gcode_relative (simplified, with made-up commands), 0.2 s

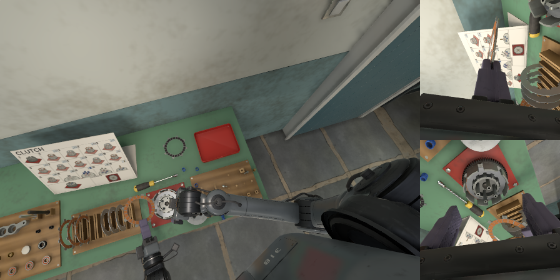R 306 45 981, 21 26 -94, -70 71 5, 94. L 343 188 962, 95 -22 -22, -9 48 -87, 2. Base. Head -39 69. Camera 203 -36 1775, 28 -23 -93, -64 -77 0

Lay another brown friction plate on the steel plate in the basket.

T2 G91 G1 X-13.7 Y-38.7 Z-26.6 A-13.7 B2.8 C-1.9 S0.0
